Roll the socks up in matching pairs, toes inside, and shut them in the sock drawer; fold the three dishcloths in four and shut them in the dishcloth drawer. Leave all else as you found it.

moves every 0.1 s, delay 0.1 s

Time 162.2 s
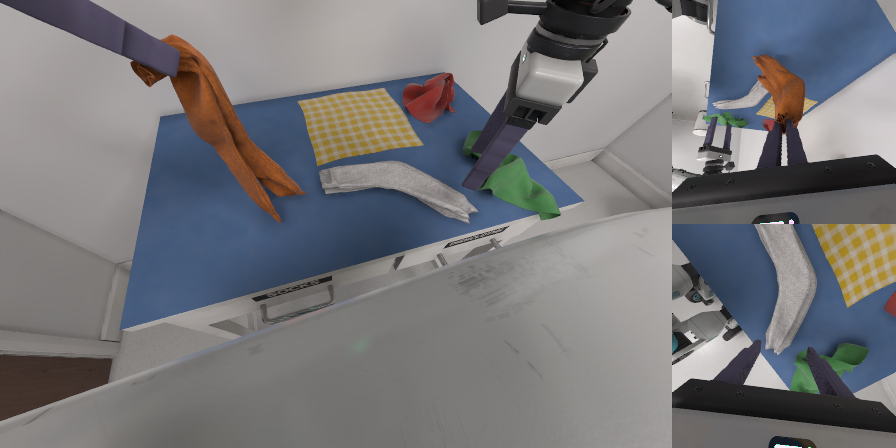C558 R562572319500600500544500590084e625526285 L460526309539570559416500555009e378507229 E481558

L499472508500483500500e518470506
L499473508501483500500
L499476507501483500500
L499478507500484500500
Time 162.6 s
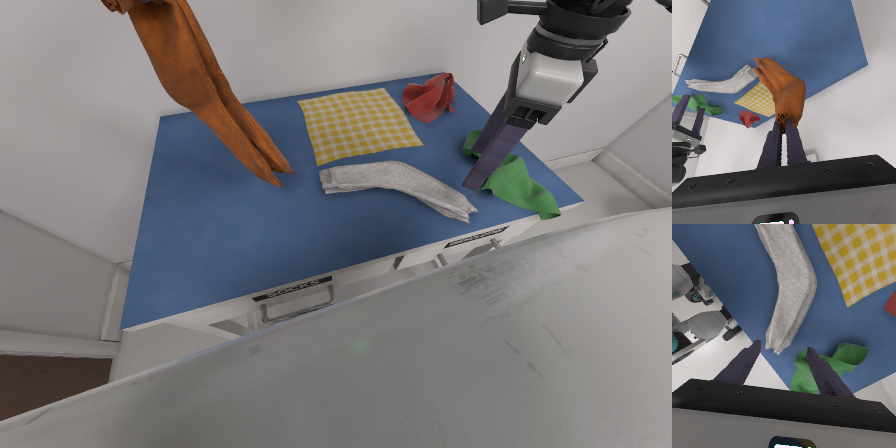C558 R562572319500600500544500590084e625526285 L460513313522570568405500531008e386494232 E481558

L499480507500486500500
L499482506500488500500
L499485505500490500500
L499489503501492500500
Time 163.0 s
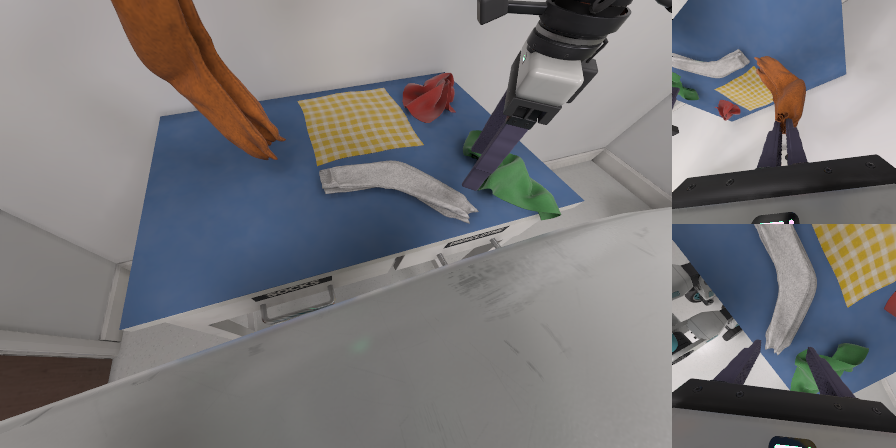C558 R562572319500600500544500590084e625526285 L460504316507571570400500509008e394485235 E481558

L499494502
hold
hold
hold
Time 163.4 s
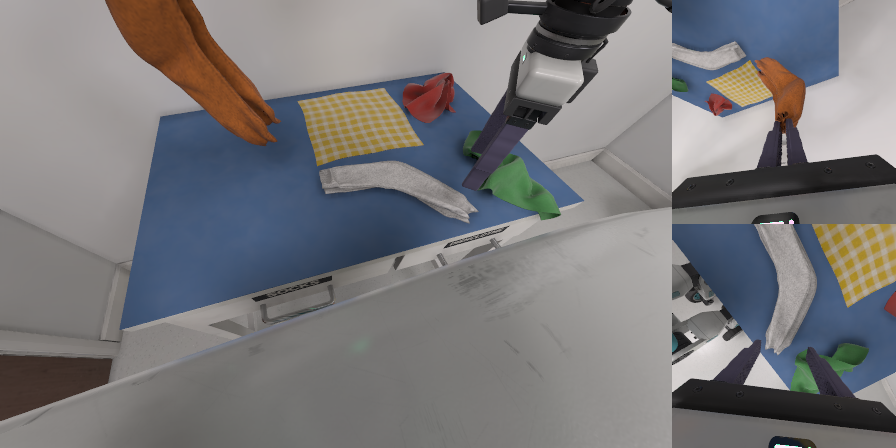C558 R562572319500600500543500590084e625526285 L459501317501570571400500502008e397482236 E481558

hold
hold
L500500500499499500500
hold
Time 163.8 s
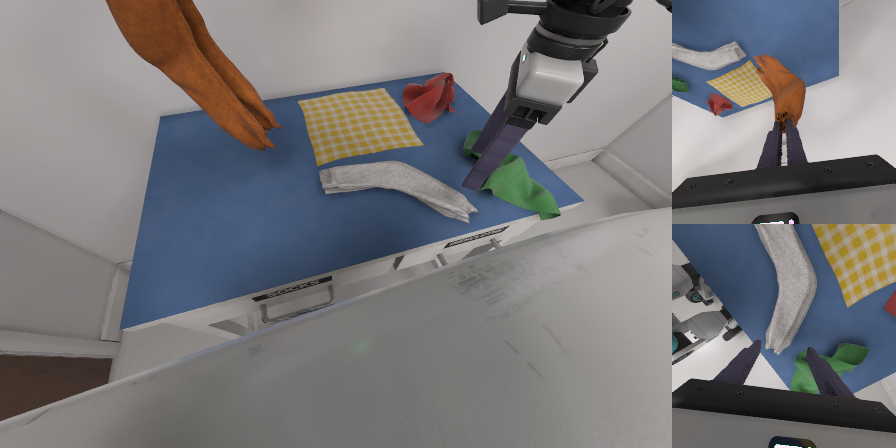C558 R562572319500600500544500590084e625526285 L459501317502570571400500502008e397482236 E481558

hold
hold
hold
hold
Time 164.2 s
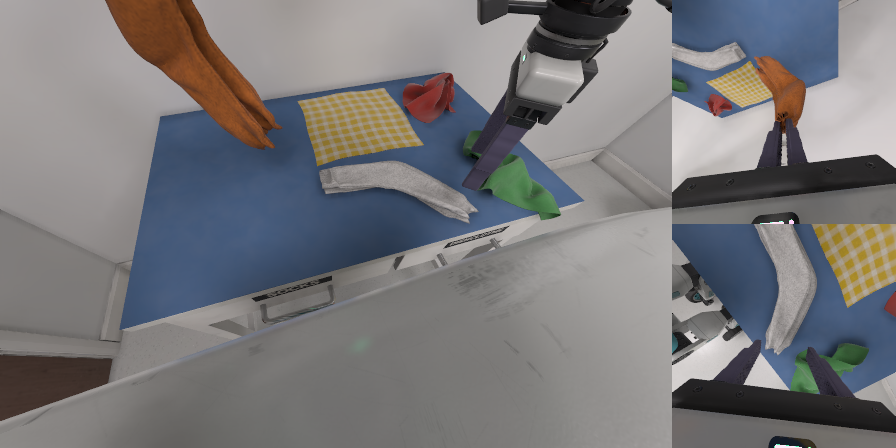C558 R562572319500600500544500590084e625526285 L459501317501571571400500501008e398482236 E481558

hold
hold
hold
hold
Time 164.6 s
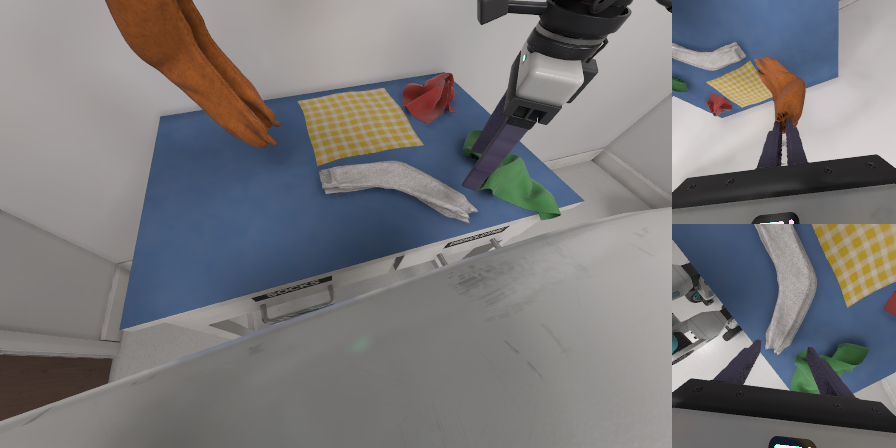C558 R562572319500600500544500590084e625526285 L459501317501571571400500502008e398482236 E481558

hold
hold
hold
hold
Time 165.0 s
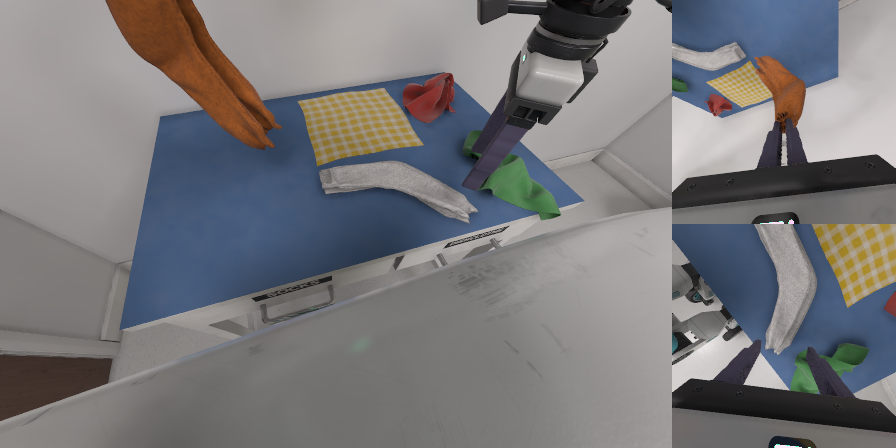C558 R562572319500600500544500590084e625526285 L459501317501571571400500502008e398482236 E481558

hold
hold
hold
hold
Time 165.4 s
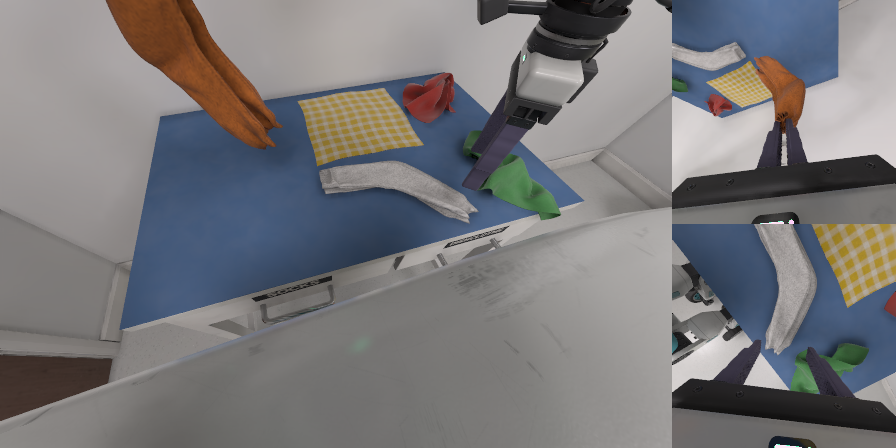C558 R562572319500600500544500590084e625526285 L459501317501571571400500502008e398482236 E481558

hold
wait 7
R491493501501498504500
R482486501502496509503
R476482501503494512500
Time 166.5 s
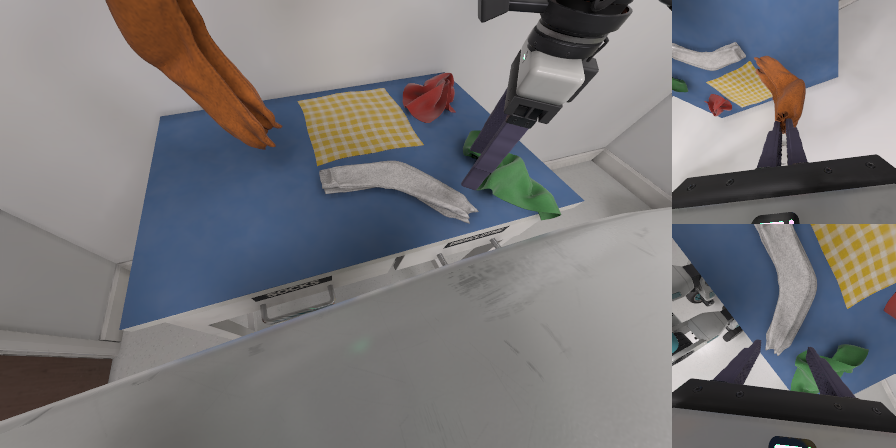C558 R560571319497600500542501591084e625526285 L459501317501571571400500502008e398482236 E481558

R473480502504493514504
R469478503504492515500
R468478502505492515506
R467482502505492515500
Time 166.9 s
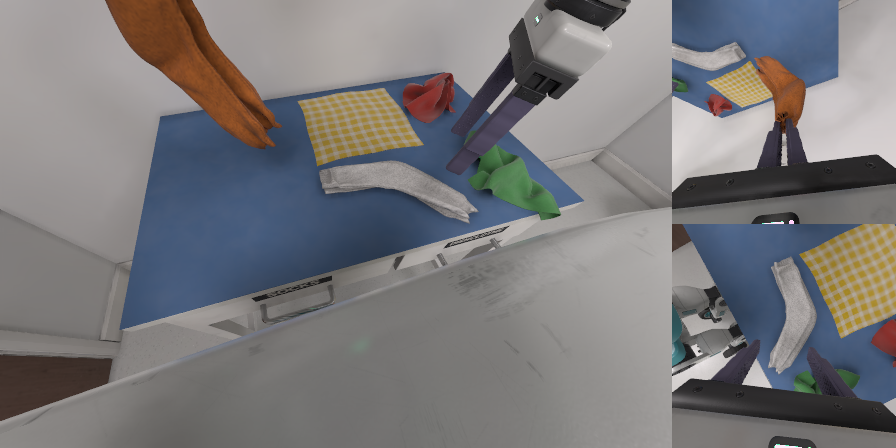C558 R548562320477597504532503595088e625525285 L459501317501571571400500502008e398482236 E481558

R467486502504492515500
R467490503503494515500
R467493503502496515500
R465494503502496515500e500500500
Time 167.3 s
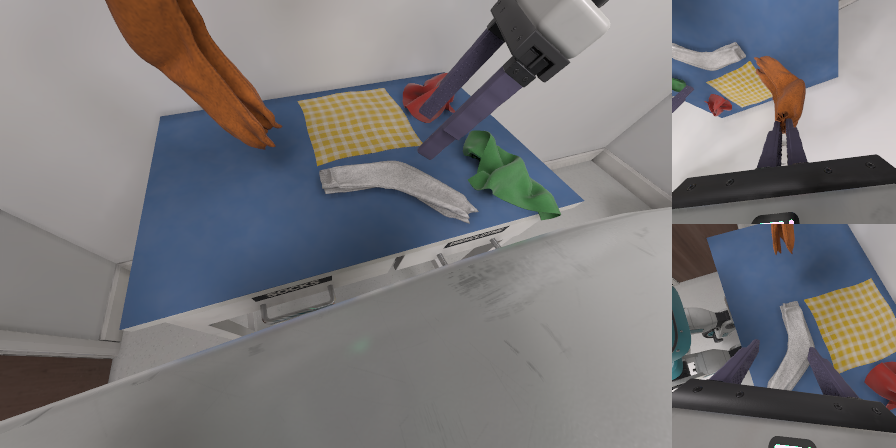C558 R533556321455589506520503598090e625526285 L459501317501571571400500502008e398482236 E481558

R462495503503496515500
R461495503503496515500
R460496503502496515500
R461496503502496515500
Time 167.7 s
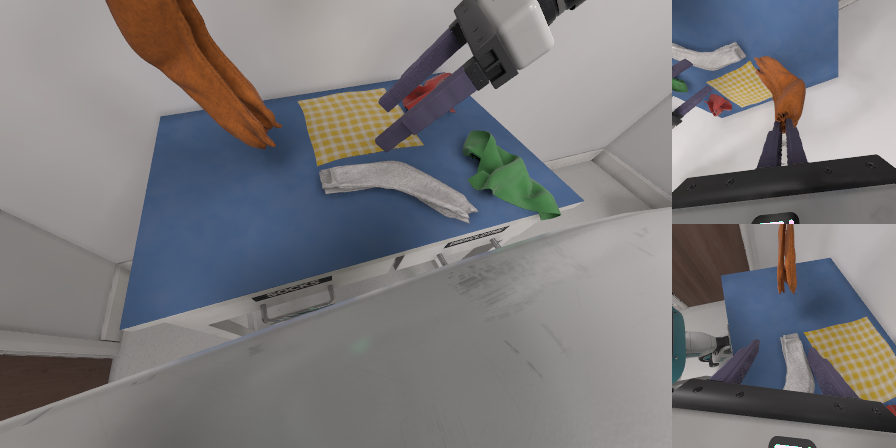C558 R516553322436576506513504599090e624526287 L459501317501571571400500502008e398482236 E481558

R462497503503496515500
R463497503503496514500
R465498503502497512500
R469498502502498511500
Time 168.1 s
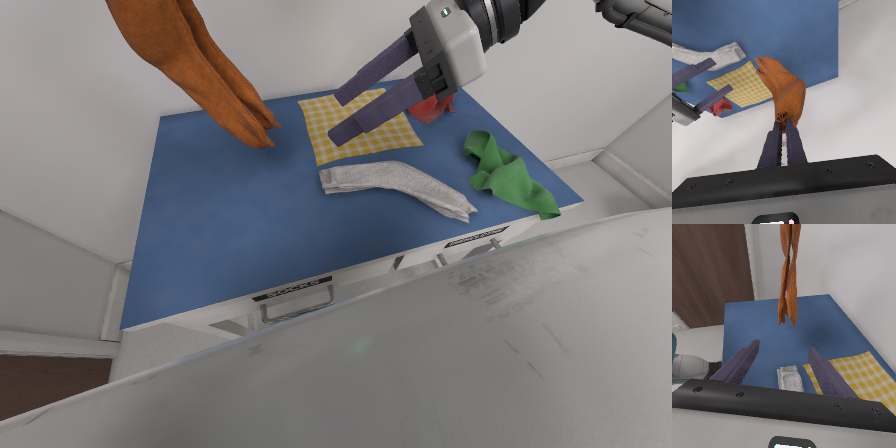C558 R499551324420560504506502600090e620528292 L459501317501571571400500502008e398482236 E481558

R473498502502498510503e491503510
R478498502501498508500e492502509
R483498502501498506500e494501507
R491500501e497502504
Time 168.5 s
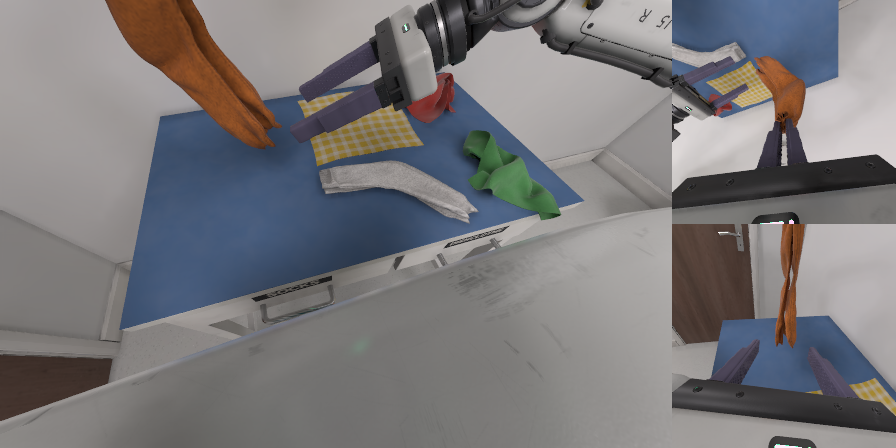C558 R487550325412548502502501600090e616529297 L459501317501571571400500501008e398482236 E481558

R498500500500500501500
hold
hold
hold
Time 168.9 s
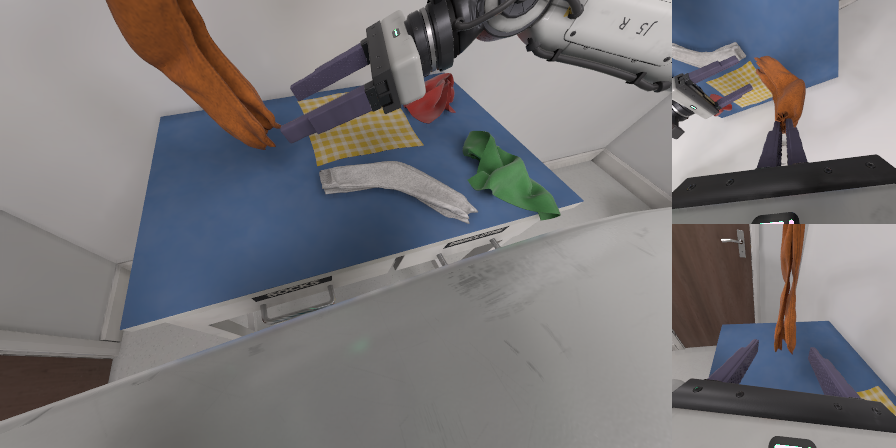C558 R485550325411546501501500600093e615530299 L459501317501571571400500502008e398482236 E481558

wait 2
R492504500500500500496
R484509500
R479512501500500500496
R477513501500500500496
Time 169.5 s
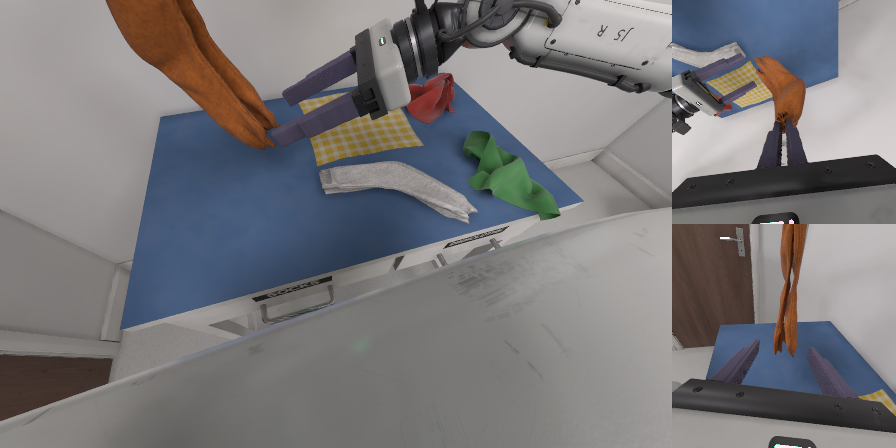C558 R481552325411546501501500600090e612530301 L459501317501571571400500501008e398482236 E481558

R477513500
R478512500500500501496
R483509500500500501496
R489506501500500500495
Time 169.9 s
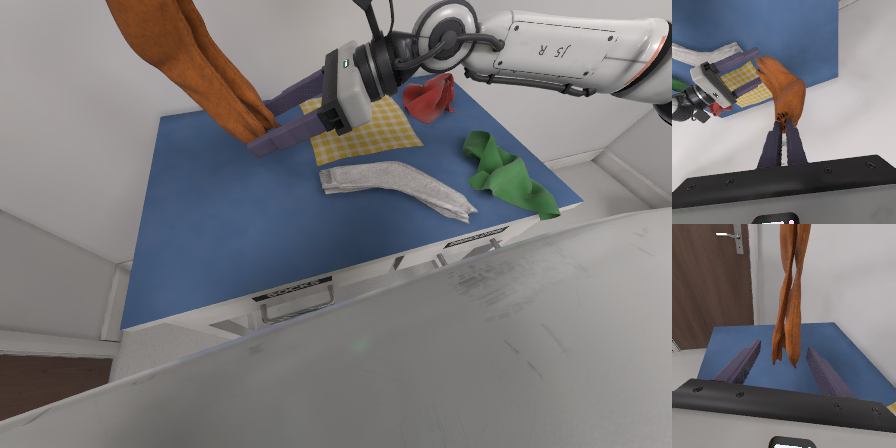C558 R470559325411545500501501600082e604531307 L459501317501571571400500501008e398482236 E481558

R495503500
R499501500
hold
R500500500501500500496
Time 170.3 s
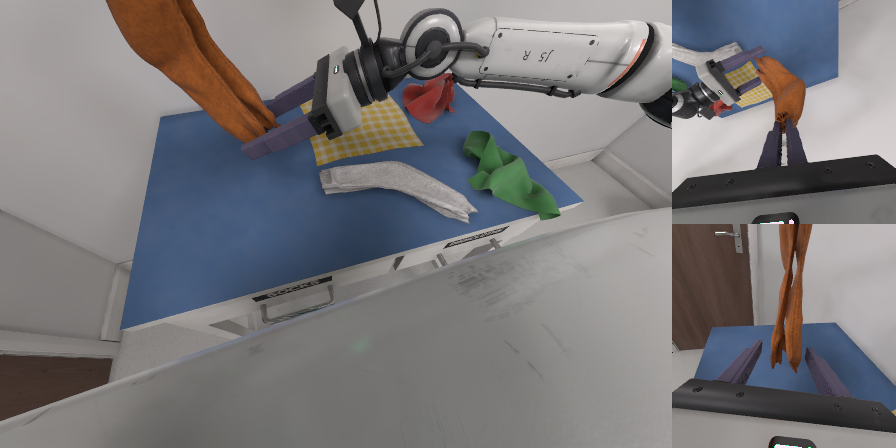C558 R468560325411545501501501600080e601531309 L459501317501571571400500502008e398482236 E481558

R500500500
R500500500500500500496
hold
R500500500500500500496
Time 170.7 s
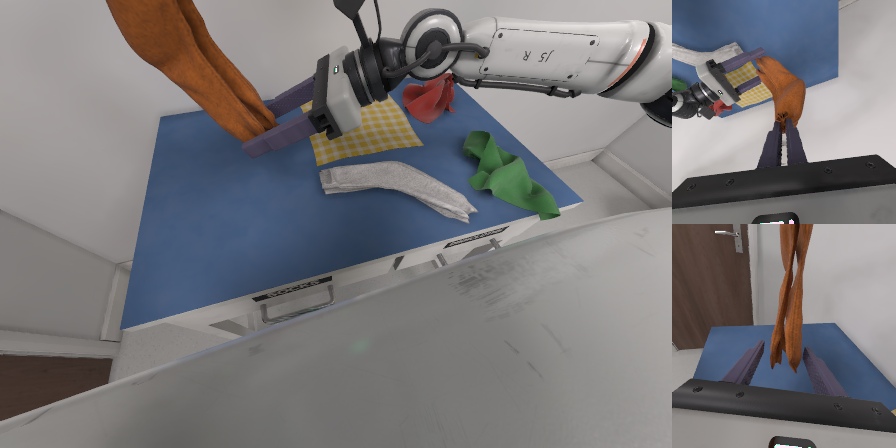C558 R468560325411545501501500600072e601531309 L459501317501571571400500502008e398482236 E481558

hold
R500500500500500500496
hold
R500500500500500500496
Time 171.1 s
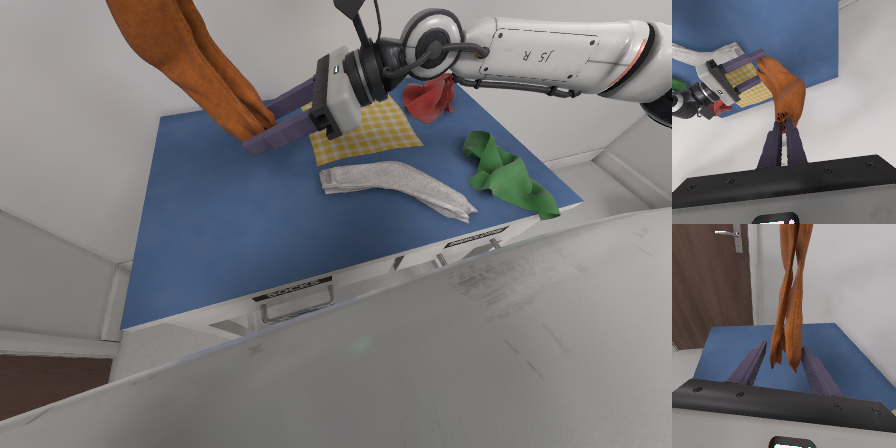C558 R468560325411545501501500600064e601531309 L459501317501571571400500502008e398482236 E481558

hold
R500500500500500500496
hold
R500500500500500500496
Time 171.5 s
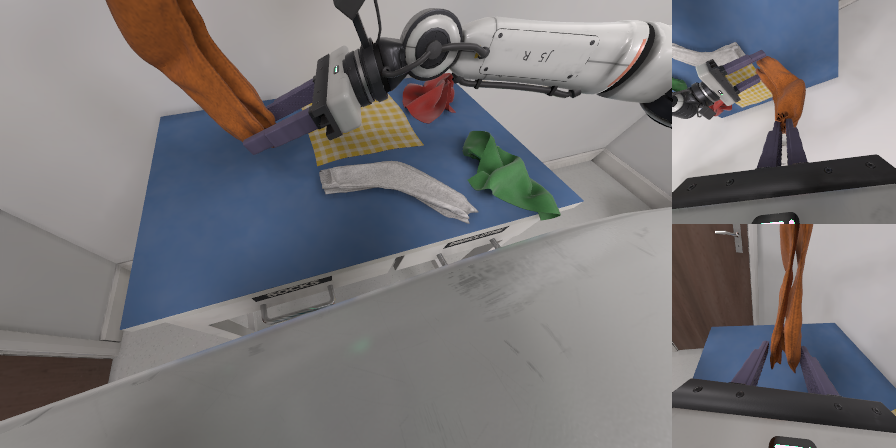C558 R468560325411545501501500600056e601531309 L459501317501571571400500502008e398482236 E481558

hold
R500500500500500500496
hold
R500500500500500500496
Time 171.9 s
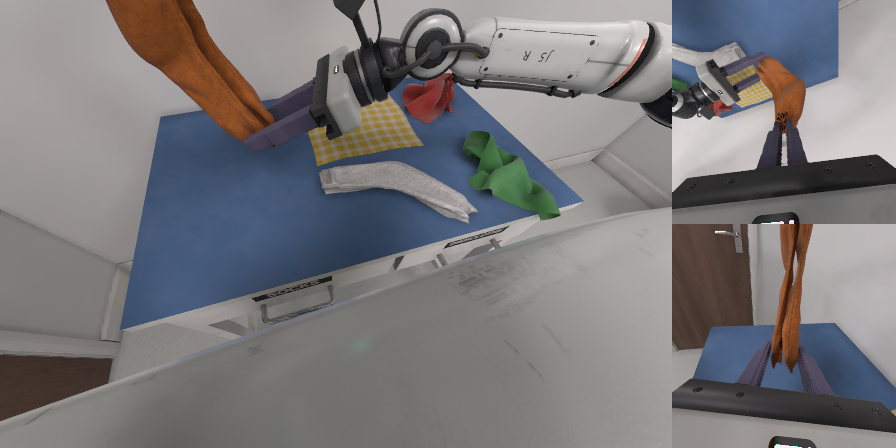C558 R468560325411545501501500600048e601531309 L459501317501571571400500502008e398482236 E481558

hold
R500500500500500500496
hold
R500500500500500500496
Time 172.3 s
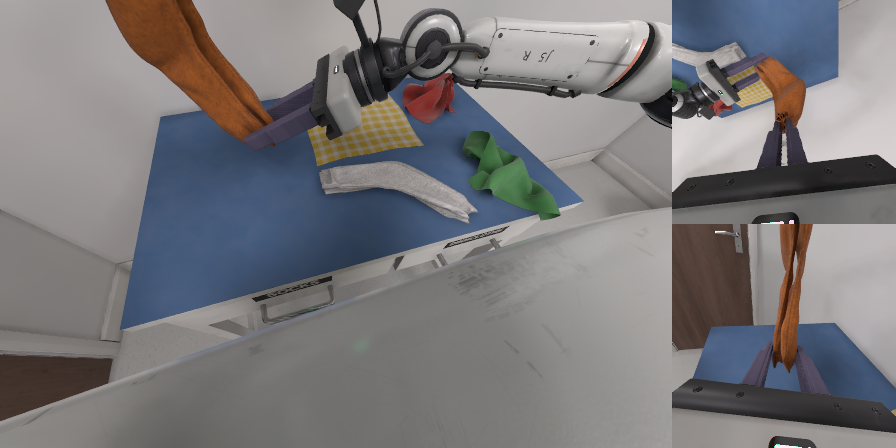C558 R468560325411545501501500600040e601531309 L459501317501571571400500502008e398482236 E481558

hold
R500500500500500500496
hold
R500500500500500500496
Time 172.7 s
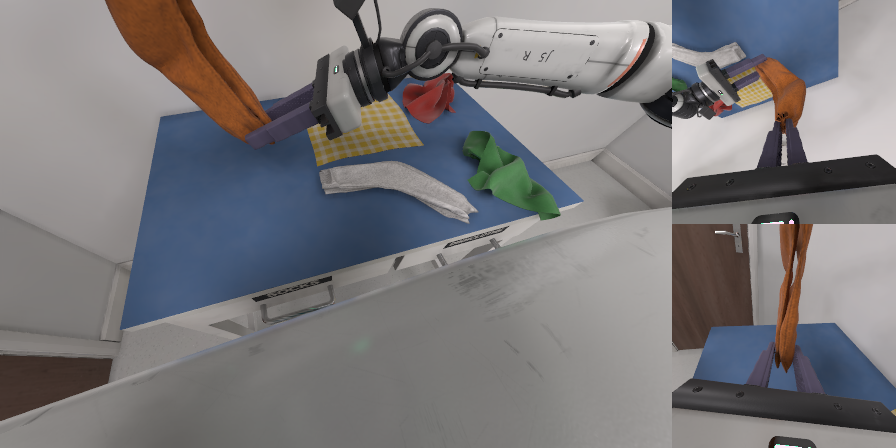C558 R468560325411545501501500600032e601531309 L459501317501571571400500502008e398482236 E481558

hold
R500500500500500500496
hold
R500500500500500500496
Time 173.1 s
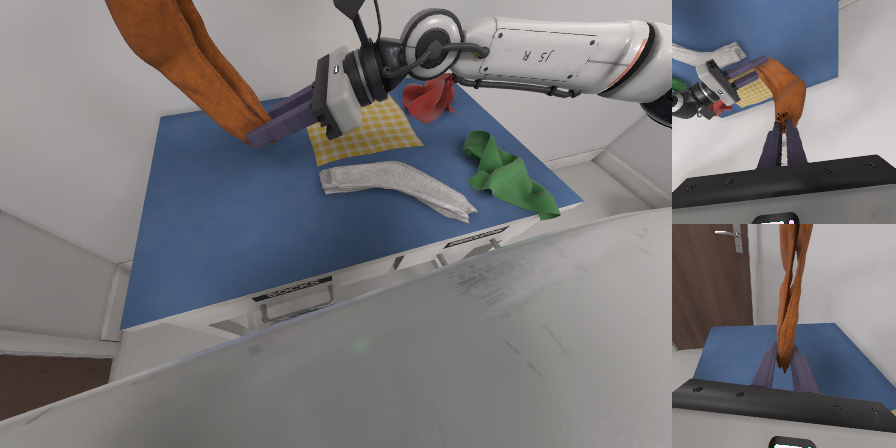C558 R468560325411545501501500600024e601531309 L459501317501571571400500502008e398482236 E481558

hold
R500500500500500500496
hold
R500500500500500500496
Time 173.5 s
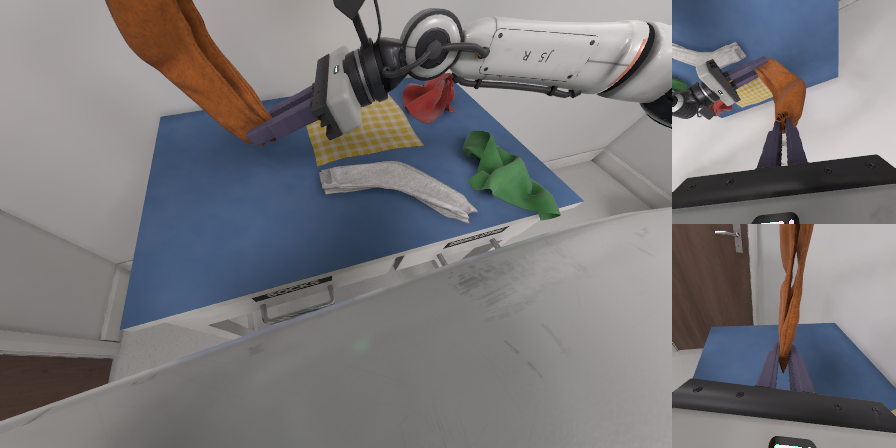C558 R468560325411545501501500600016e601531309 L459501317501571571400500502008e398482236 E481558

hold
R500500500500500500497
hold
R500500500500500500497
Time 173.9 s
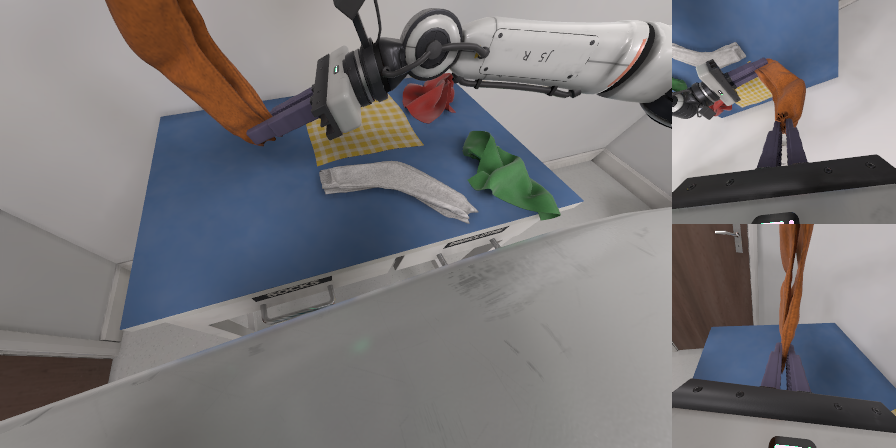C558 R468560325411545501501500600008e601531309 L459501317501571571400500502008e398482236 E481558

hold
hold
hold
R500500500500500500497
hold
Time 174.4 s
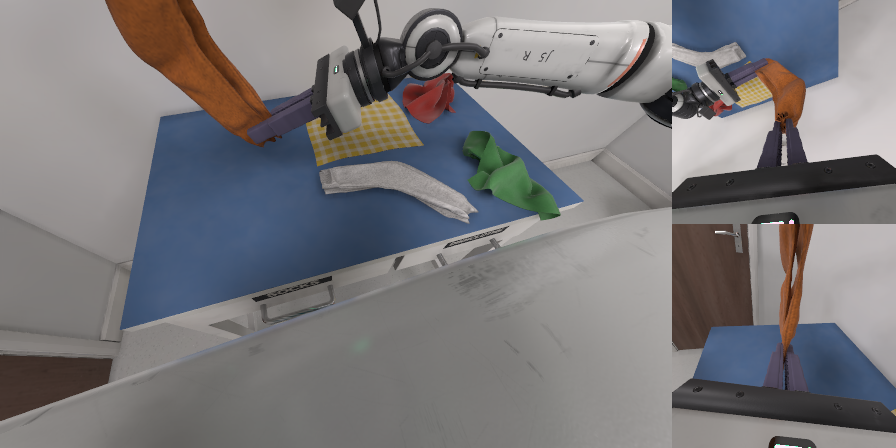C558 R468560325411545501501500600004e601531309 L459501317501571571400500502008e398482236 E481558

hold
R500500500500500500505
R500500500499501500500
R500500500496502500500 L500500501
R500500500493503501500 L500500502
R500500500492504502500e500496499 L499499503
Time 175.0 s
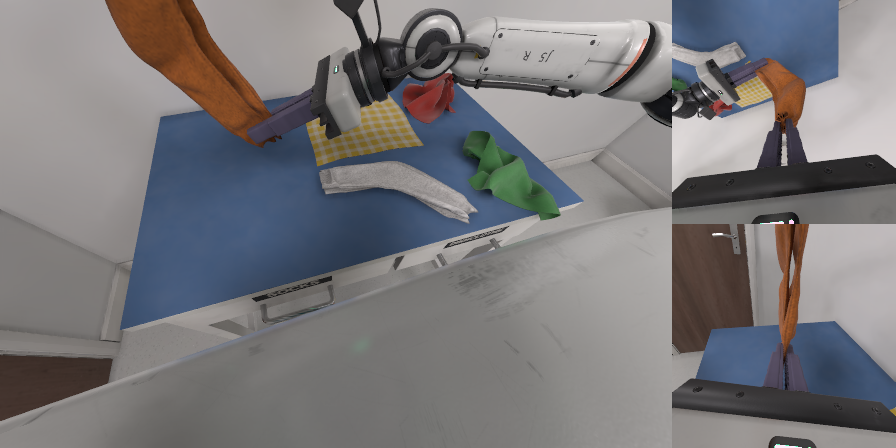C558 R468560325411545501503504600004e602531309 L459501317501571571400500502008e398482236 E481558

R500500500491505502500 L499499503499500500500
R500499500491505501500 L499499503
R500500500490505501500 L500499503
R500500500489505502500 L499499503
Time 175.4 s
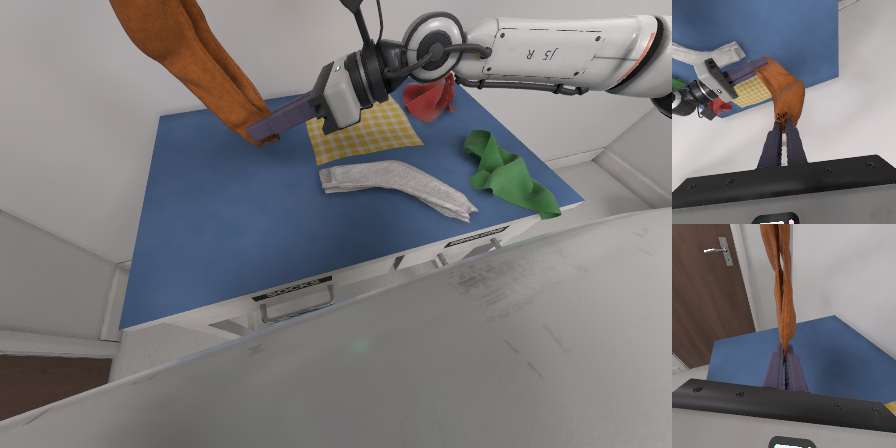C558 R468559325410543501510518598004e602529308 L459500318501571570400500502008e398482237 E481558

R501500500489505502500 L499499504
R500500500488505502500 L499500504499500500500e502497500
R500500500487506502500 L499500504
R500500500487506502500 L499499503499500500500
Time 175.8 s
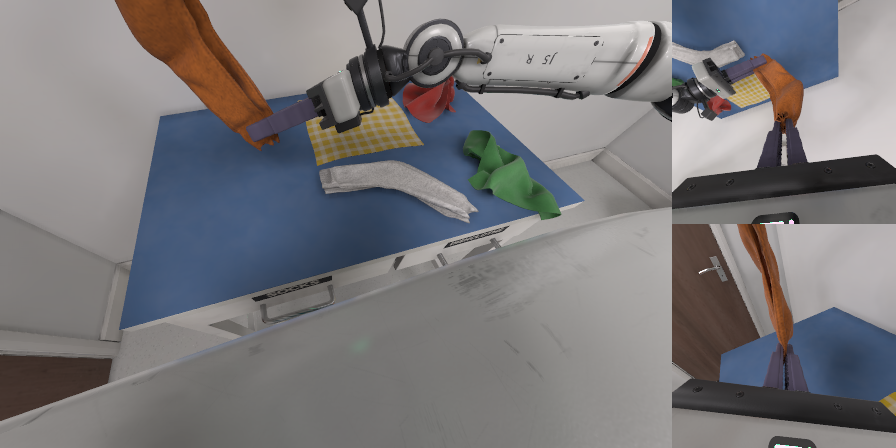C558 R468559325409541501517536592004e603530308 L459500320501572569400500502008e399482237 E481558

R500500500487506502500 L499500504
R500500500486506502500 L500500504
R500500500486506502500 L500500504
R500500500486506502500 L499500505499500500500
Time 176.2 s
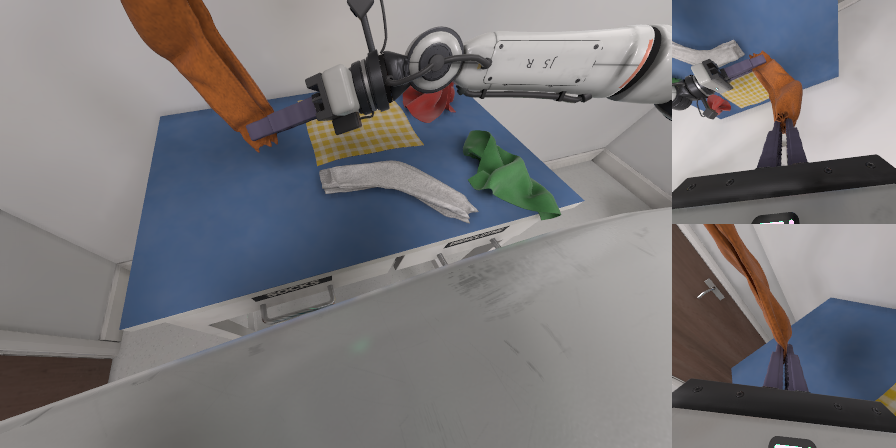C558 R468559325408538501524555580004e603529308 L458500322501573569400500502008e400482238 E481558

R500500500485506502500 L499500505
R500500500484506502500 L499500505499500500500
R500500500484506502500 L499500504
R500501500484506502500 L499501504499499500500
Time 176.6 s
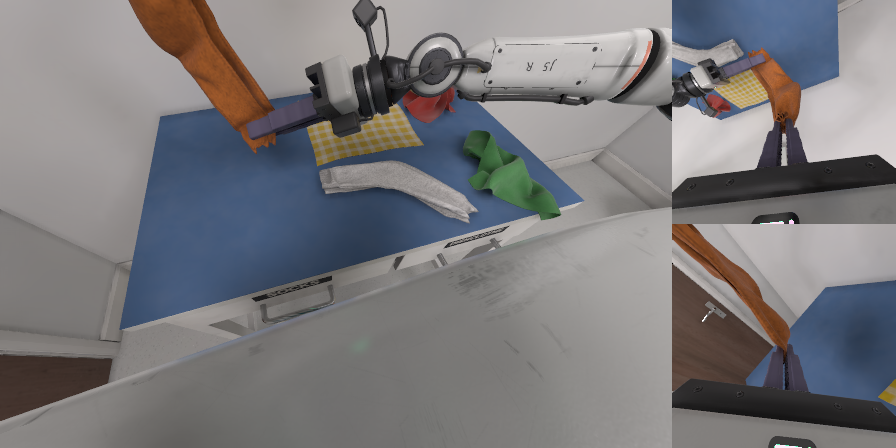C558 R468559325407536501529573562004e604530307 L458500324502574567400500502008e401482240 E481558

R500500500483506503500 L500501505
R500500500483506503500 L500501505499500501500
R500500501483506502500 L499501505
R500500500483506502500 L499501505499500500500
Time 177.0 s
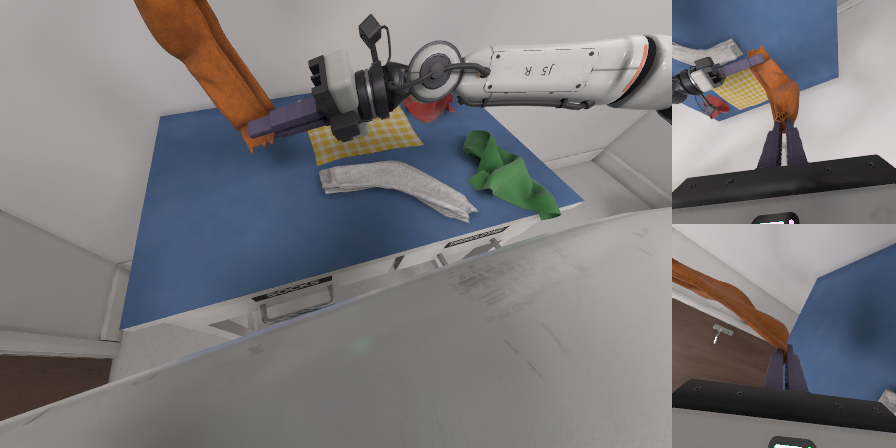C558 R468559325405532501530587538004e604530307 L458501326501575566400499502008e402482241 E481558

R500500500483506503500 L499501505
R500500500483506503500 L499501505499500500500
R500500499482505502500 L500501505
R500500500482505502500 L501501504
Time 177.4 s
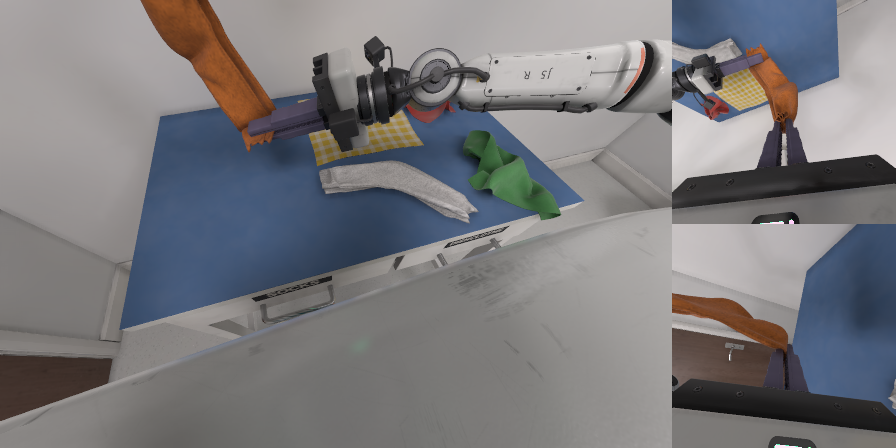C558 R468559325404529502529594515004e605531307 L457501328501576565400500502008e403482243 E481558

R500500500483506503500 L502501504499499500500
R500501500483505503500 L504501503
R500501500482505502500 L505502502499500500500
R500500500482505502500 L505502501
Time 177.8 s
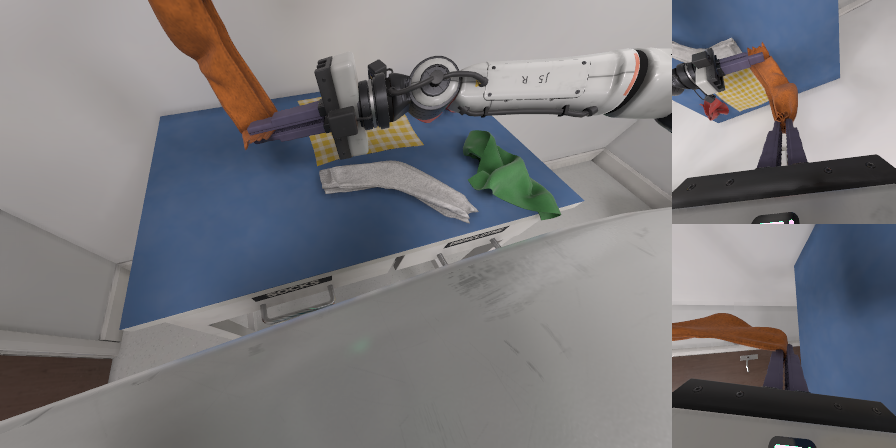C558 R468560325404526502526596486004e605532306 L458502330501577564400500502008e405482244 E481558

R500500499482504503500 L505502501499500500500
R500500500482504503500 L505503502
R501500501483504502500 L505503502499500500500
R500500500483504502500 L505503500499500500500
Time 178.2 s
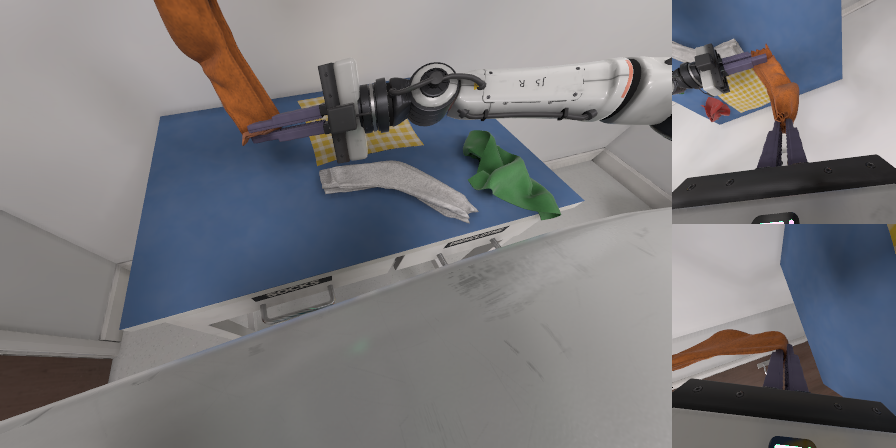C558 R468560325403523501520587455004e606534306 L461503330501578563400500502008e406482246 E481558

R500500500483504502500 L505503500
R500500500483504503500 L504503500499500500500
R500500500483504503500 L504503500
R500500500484503502500 L505503500499500500500
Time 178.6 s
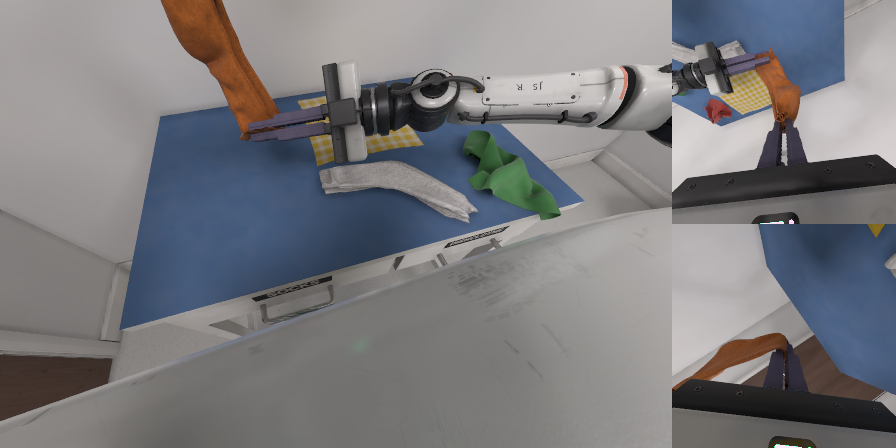C558 R468560325402520502513573433004e606536306 L463505330501579561400500502008e408482247 E481558

R500500500484503502500 L505503499
R500500500484503502500 L504503499499500500500
R500500500485503502500 L504503500
R500500500485503502500 L504503500499499500500
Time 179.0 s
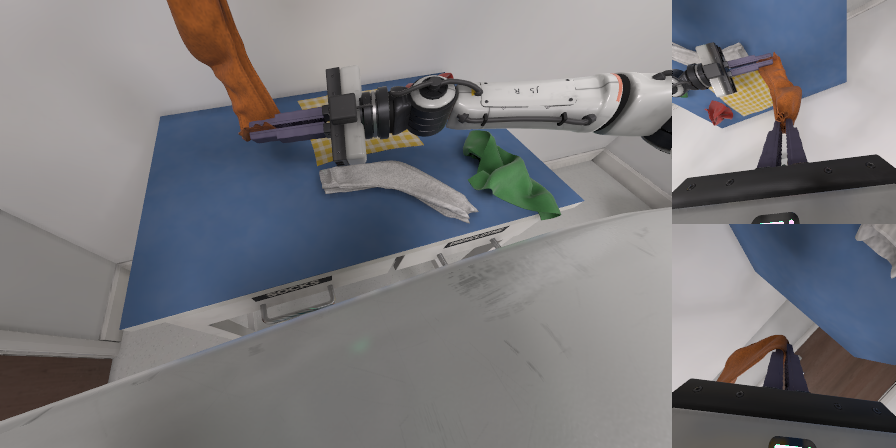C558 R468559325402517502508554416004e606537305 L465506330501580560400500502008e409482248 E481558

R500500500485502502500 L503503500
R500500500486502502500 L503502500499500500500
R500500500487502502500 L503503500
R500500500487502502500 L504503500
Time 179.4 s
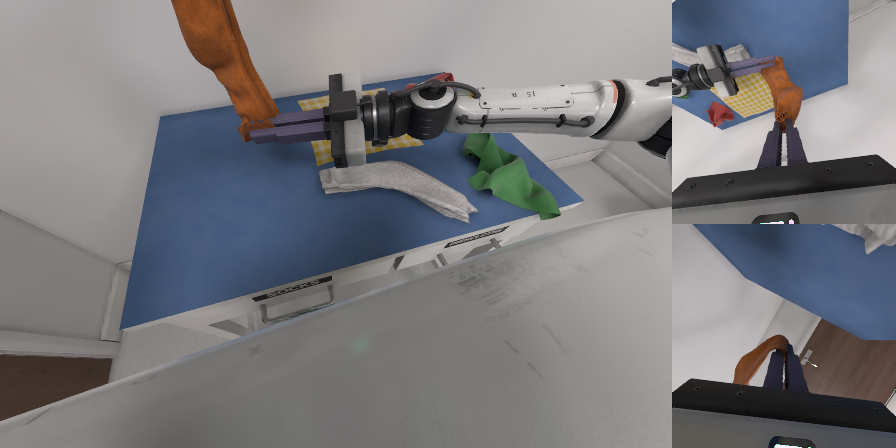C558 R468559325401515502503534406004e607539305 L467507330501581559400500502008e410482249 E481558

R500500500488502502500 L504502500
R500500500489502502500 L503502500499500500500e503497499
R500500500489501502500 L502502500
R500500500489501501500 L502502500
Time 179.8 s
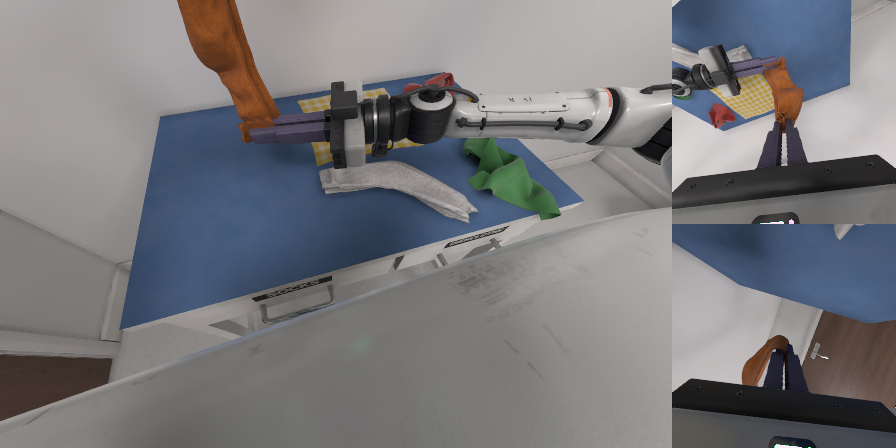C558 R468559325401513502500519402004e607541305 L468509330501581558400500502008e411481250 E481558

R500501500490501501500 L502502500
R500500499491501501500 L502501500499500500500
R500500500493501501500 L502501500
hold
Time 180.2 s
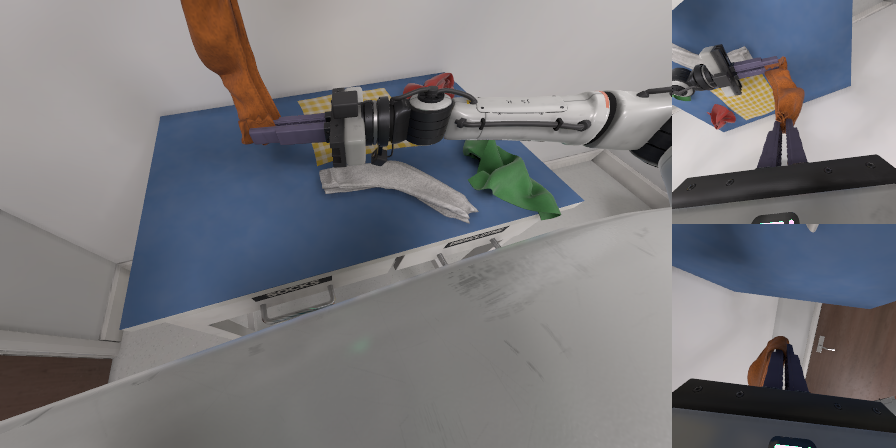C558 R468559325401511502498502400004e607542305 L469509330501582558400500502008e412481250 E481558

R500500500499500500500
hold
hold
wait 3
R500500500496501501500 L501500500
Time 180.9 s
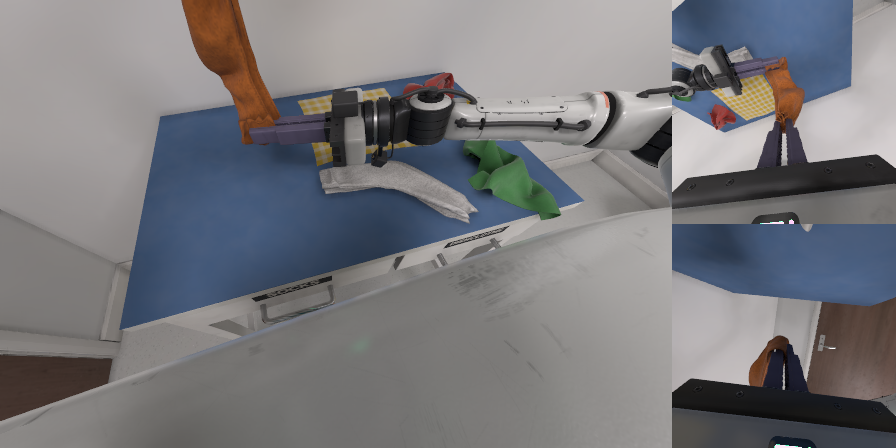C558 R468559325401511502498500400004e607542305 L469510330501582557400500502008e412481250 E481558

R500500500492502501500 L502501500
R500500500491503500500 L503502500
R500500500490503500500 L503502500500501500500
R500500500489504501500 L503501499
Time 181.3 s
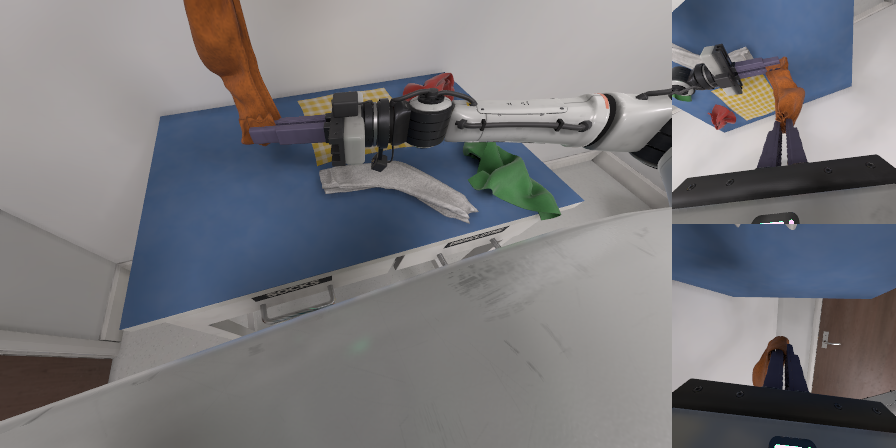C558 R468559325401511504495491401004e607542304 L470510330501582557400500502008e412481250 E481558

R500501500489504501500 L504501499500501500500
R500500500488504501500 L504502499
R500500500486504501500 L504503500500501500500
R500500500486504501500 L504503500
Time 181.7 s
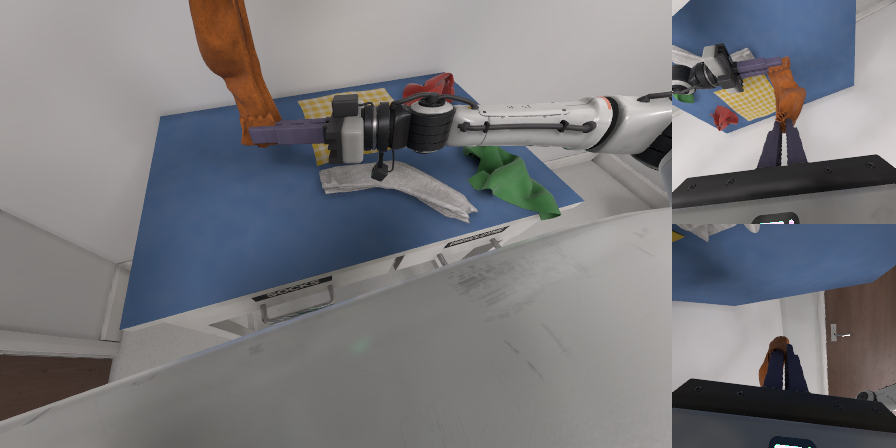C558 R468559325401510508490474404004e608543304 L471511330502582557400500504008e412482251 E481558

R500500500486504502500 L505502499500501500500
R500500500485505502500 L505502499500502500500
R500500500484505502500 L505503499
R500500500484505503500 L504503499500501500500
